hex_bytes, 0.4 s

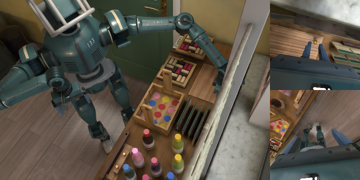R -376 869 526, 0 100 0, -91 0 -42, 110. L 302 1152 710, 0 100 2, -48 2 -88, 25. Base. Camera 1221, -11 82 55, 99 13 0

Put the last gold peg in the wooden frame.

8008008008008008000008187FF85D800800800C55800800800
